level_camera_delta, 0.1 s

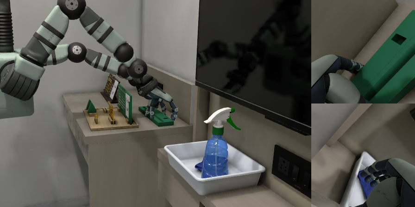R 33 374 1252, -1 100 1, 99 1 11, 61, tips 13 3 105, 17 76 105, 3 76 105, -11 76 102. L 10 490 1675, 1 100 -1, -93 1 -36, 79, tips 13 8 104, 19 -84 106, 5 -84 106, -8 -36 47. Base. Camera 507, 1 25 97, 100 -2 0

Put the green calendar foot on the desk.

R500500500500500500501t501500500i500501500m500500500 L498491501500500501499t500499500i500500500m500500500r500500500 B500500500
